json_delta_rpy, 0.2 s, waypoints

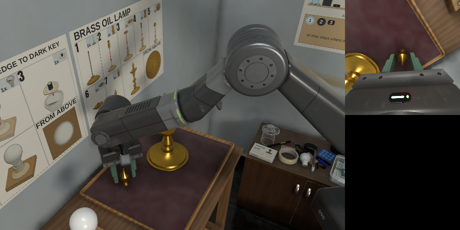R 693 -249 43, 0 0 -100, 95 31 -1, 42. Camera 615 351 693, -9 -80 -59, -99 11 0

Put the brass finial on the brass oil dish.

{"arm": {"position": {"x": -0.1, "y": 0.1, "z": -12.1}, "rotation": {"roll": 0.0, "pitch": -0.1, "yaw": 0.0}}}
